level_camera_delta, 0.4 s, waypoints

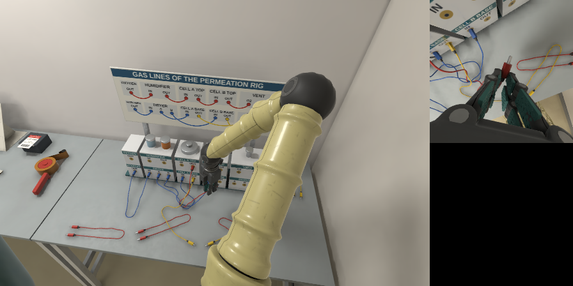R 3 894 655, -1 100 0, 61 0 -79, 13. Camera 1945, 2 68 73, 100 -3 0

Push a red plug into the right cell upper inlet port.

R485499539501436500493
